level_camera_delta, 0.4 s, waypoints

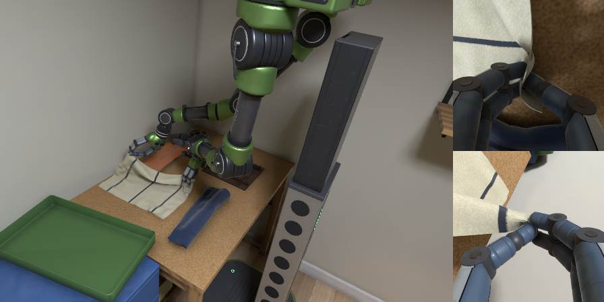R -328 785 1162, -79 50 -36, -45 -87 -21, 0, tips 0 0 143, 12 9 146, -12 10 147. L -67 888 1134, -28 95 -10, 46 23 86, 0, tips 0 1 144, 12 -8 145, -12 -6 147. Base. Camera 939, 7 52 85, 99 -13 0

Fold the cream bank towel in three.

R512507501500498500500t500518489i500484492m500481491 L512523521498500499500t500480488i500513494m500520489 B500500500
